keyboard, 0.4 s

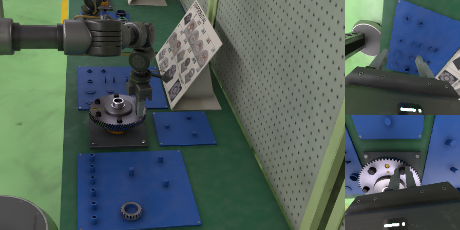R -38 885 1351, 0 100 0, 38 0 -93, 16. L -252 827 1701, 0 100 0, 98 0 21, 75. Base. Camera 987, 5 55 83, 100 -9 0

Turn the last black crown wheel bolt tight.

R> d1 f1 z11
